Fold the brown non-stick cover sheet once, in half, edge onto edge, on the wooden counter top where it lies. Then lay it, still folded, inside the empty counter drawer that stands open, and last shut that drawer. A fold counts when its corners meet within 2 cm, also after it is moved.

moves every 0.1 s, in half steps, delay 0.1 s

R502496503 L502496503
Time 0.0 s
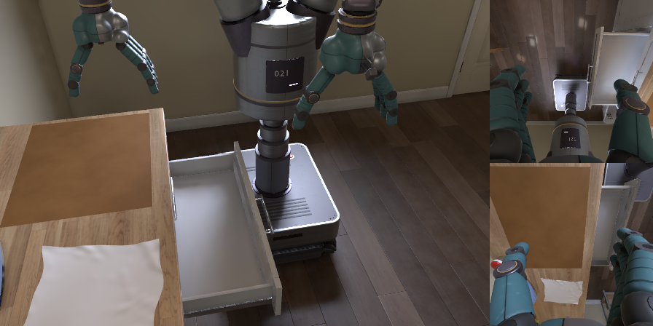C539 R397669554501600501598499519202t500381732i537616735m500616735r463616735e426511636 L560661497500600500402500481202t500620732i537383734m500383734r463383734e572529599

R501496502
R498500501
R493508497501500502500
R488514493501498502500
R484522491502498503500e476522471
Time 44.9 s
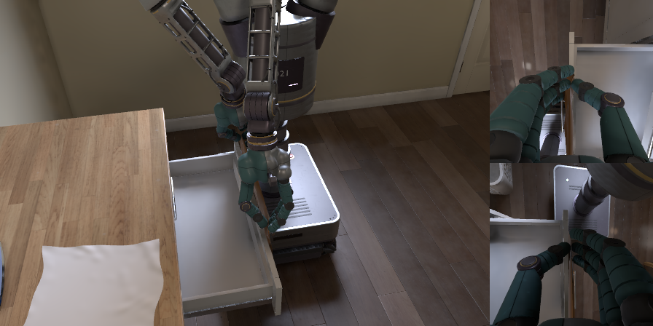C539 R487748594508591541597484518000t500483732i537508734m500511736r463516734e420576568 L509748486506596472402501481000t500515733i537494734m500488736r463467734e517582584

R446536491 L447536492
R447534492e469532508 L447536492
R448536494498500504500 L450538493
R451538494499500506500 L451538492496500505500
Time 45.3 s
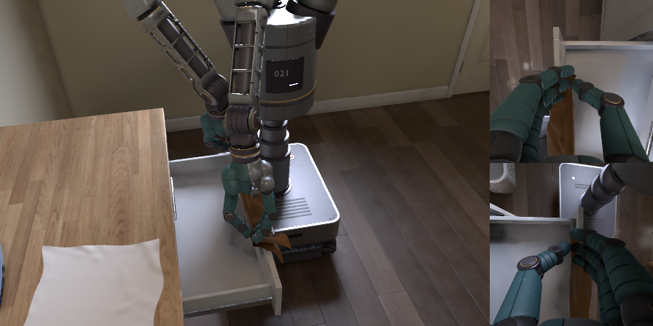C539 R475757592507591541597484518000t500483732i537508734m500511736r463516734e413582570 L497757483506596472402501481000t500515733i537494734m500487736r463467734e510594585

R454538492497500507500 L455538494497500507500
R457538493497500507500 L457538493496502508500
R457540493497500507500 L457538493496502508500
R456540496497500509500 L458540494497500509500
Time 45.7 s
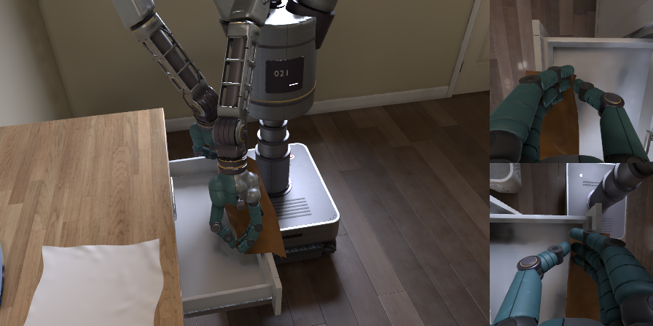C539 R465766589504591541598487518000t500483732i537508734m500511736r463516734e411588570 L487766482503596471402497481000t500515733i537494734m500487736r463467734e508606585

R459538496497500509500 L460538493497500509500
R462536494497498509500e505530489 L464536493497502509500
R466534496497498509500e507530488 L465534494497502509500
R467532498496500512500e518528483 L468530495496500508500
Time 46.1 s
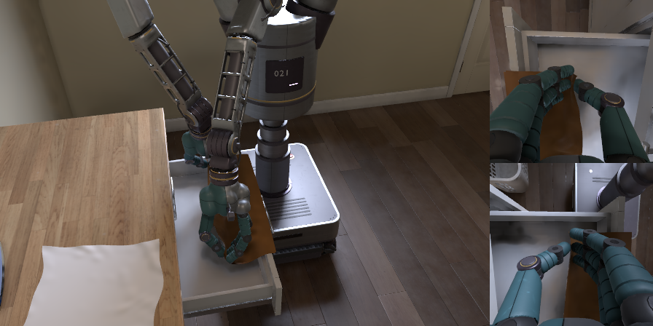C539 R456775588499592540598493518000t500483732i537508734m500511736r463516734e411594568 L478775480498596471402492481000t500515733i537494734m500487736r463467734e509617584

R469526497496500512500 L468526495496500508500
R469520497496500512500 L468520495497502507500
R468514495498500511500 L467514493497502507500
R466512496498500511500 L465510494497500507500
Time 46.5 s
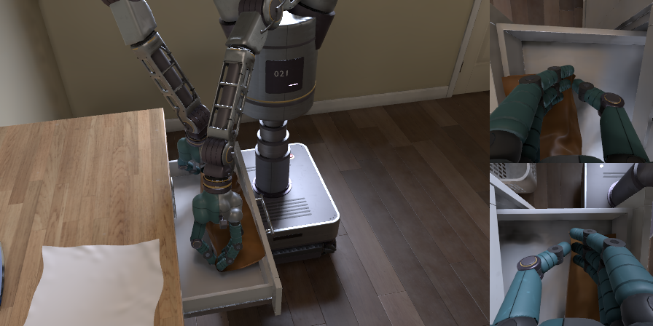C539 R449781586492592539598501518000t500483732i537508734m500511736r463516734e414597566 L470780478494595470402488481000t500514733i537494734m500487736r463467734e509626585

R465510494497498509500 L466510496
R469508494497498509500 L469508497498500504500
R476506497497500507500 L474506498
R484502498499500506500 L482504498498502504500
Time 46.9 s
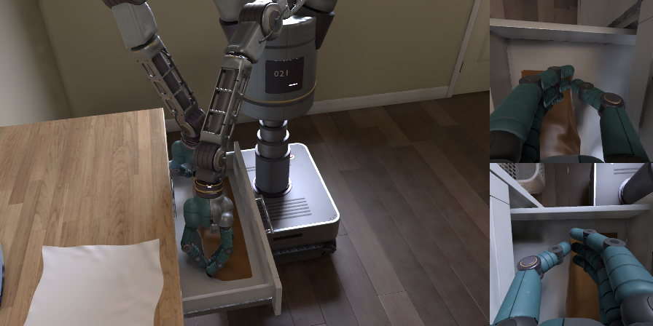C539 R442783585487592537598507518000t500483732i537508734m500511736r463516734e416598565 L463783477493595469403486481000t500514733i537494734m500487736r463467734e509635586

R488500501 L488500501
R496498501
hold
R501496502498500501500
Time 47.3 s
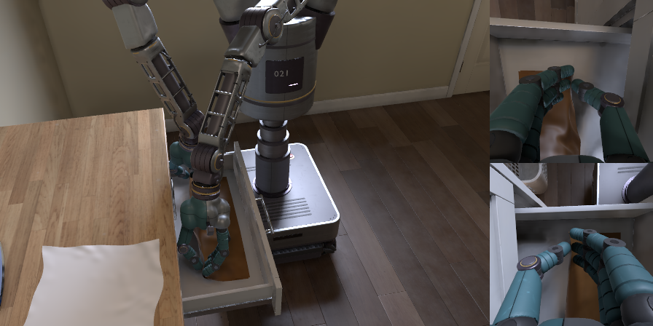C539 R440784585486592537598508518000t500483732i537508734m500511736r463516734e416599564 L461784477492595469403485482000t500514733i537494734m500487736r463467734e509637587

L502496503
L502496503
hold
hold
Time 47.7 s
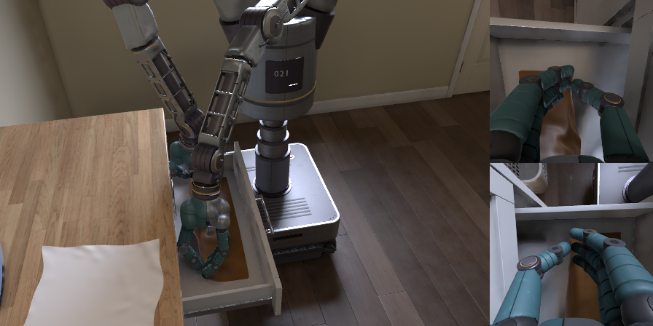C539 R440784585485592537598508518000t500483732i537508734m500511736r463516734e416598564 L461784477491595469403485482000t500514733i537494734m500487736r463467734e509637587

hold
hold
hold
hold
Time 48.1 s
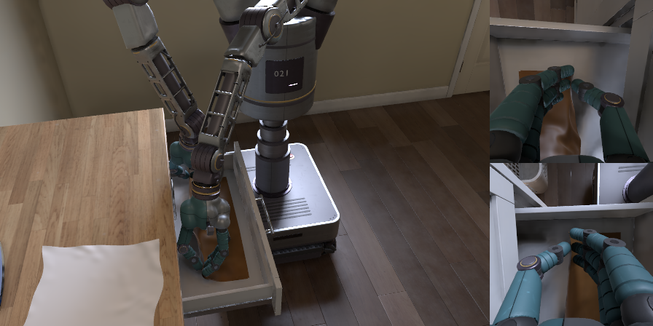C539 R440784585485592537598508518000t500483732i537508734m500511736r463516734e416598564 L461784477491595469403485482000t500514733i537494734m500487736r463467734e509637587

R499496503499500503500 L501494502499500503500
R498496501t500502499i500502501m500497499 L499494503t500497498i500498500m500504498r500504500
R498496501499500506500t500500499i500505501m500501499 L499494503499500503500t500501499i500494500m500500498r500512500
R497498502499500506500t500496499i500510501m500507499r500503500 L497496502498500504500t500507499i500488500m500495498r500513500
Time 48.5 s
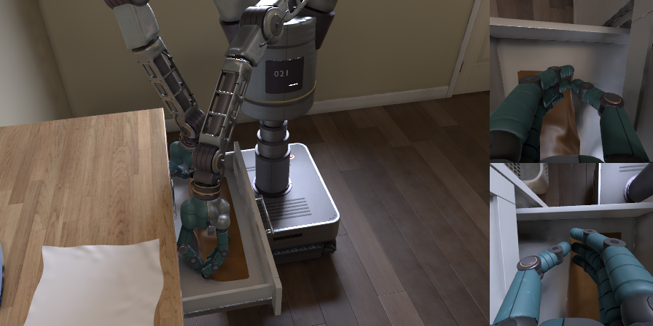C539 R439784584483592537598510518000t500483732i537510734m500512736r463516734e418598563 L460784477490594469403484482000t500515732i537492734m500487736r463471735e509636586

R497498502499498506500t500499500i500505500m500504499r500499500 L498496501499500506500t500505500i500492501m500497499r500513500
R496496501498498508500t500493500i500508500m500508499r500504500e512510492 L497496502499500506500t500509500i500490501m500492500r500502500
R496496501498500508500t500497500i500503500m500503500r500502500 L497494502499500506500t500503500i500496501m500496500r500501500
R497496502499500506500t500492500i500508500m500508500r500508500 L497496502499500506500t500507500i500492500m500492500r500494500
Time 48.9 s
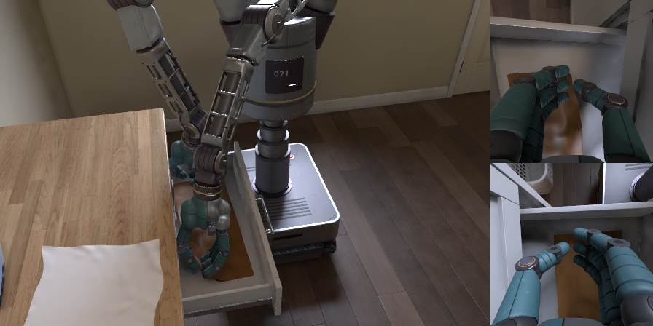C539 R438784584479591536597515519012t500479732i537519734m500519734r463519734e420599562 L459784476487594468404480482013t500522732i537481735m500481735r463480735e510635585

R496496501499500506500t500497500i500502500m500503500r500503500 L497494502499500506500t500502500i500498500m500498500r500498500
R496496501498500508500t500493500i500507500m500507500r500507500 L496494501499498506500t500507500i500493500m500493500r500493500
R494494502498500511500t500497500i500503500m500503500r500502500 L494492499498498508500t500502500i500498500m500498500r500498500
R494492502497498514500t500492500i500508500m500507500r500507500 L493492500498500511500t500507500i500493500m500493500r500493500
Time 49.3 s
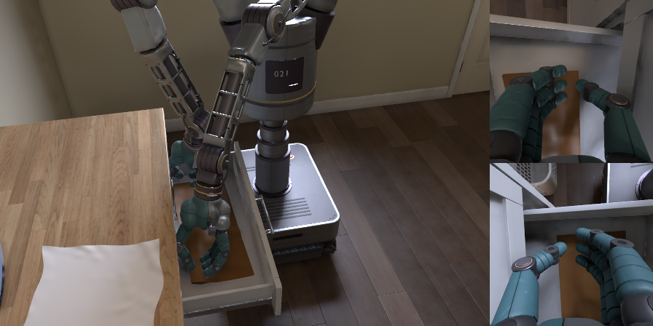C539 R436784584474590535596521518024t500473732i537525734m500525734r463525734e424599560 L457784476483593467405475481024t500527732i537475735m500475735r463475735e512634584

R490490499497498514500 L491490501497502514500t500506500
R491486501498500516500r500505500 L494486502498500516500i500495500
R496482501497500514500m500502500 L498478501498500516500m500498500
R506474501498500511500 L504470502499500513500
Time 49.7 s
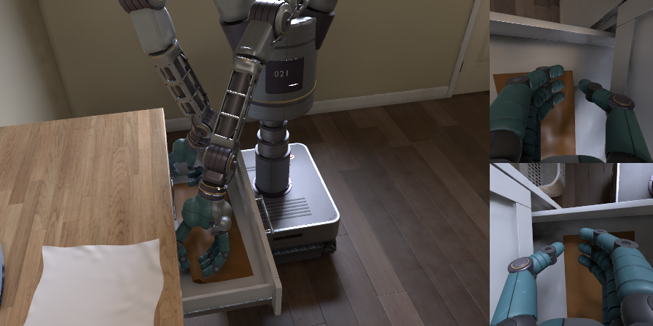C539 R434781584464587533593531518034t500467732i537530734m500530734r463530734e431598557 L455782475473590465408466482034t500533732i537470735m500470735r463470735e517628580

R515468504 L515464504498500508500
R527460508 L527458508500502507500
R538454511502500499500 L541454511502502506500
R550448510502500496500 L554450509502500506500
